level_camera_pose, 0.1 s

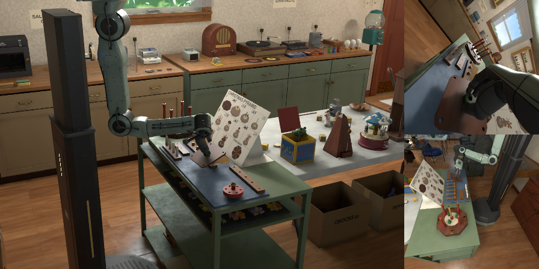R 27 872 1917, 32 92 23, -30 -13 94, 24, tips 20 34 148, 31 76 150, 8 78 150, -14 52 67. Base. Camera 1772, 0 38 92, 100 -1 0
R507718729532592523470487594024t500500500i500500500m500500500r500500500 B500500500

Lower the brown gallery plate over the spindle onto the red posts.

R504714739531592523469487594009t501518495i499493498m499492497r500499500
